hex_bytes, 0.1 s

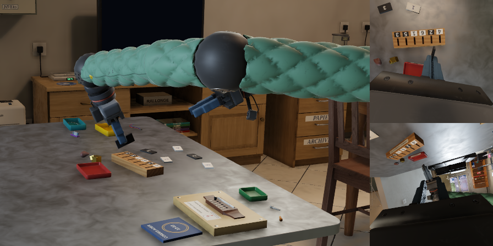R 38 331 1619, -86 45 -25, 27 -1 -96, 26. L -159 408 1604, 34 91 25, 37 12 -92, 3. Camera 514, 1 22 98, 100 -3 0

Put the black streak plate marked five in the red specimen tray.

800801800800800800C4175879E82986C733800FF4
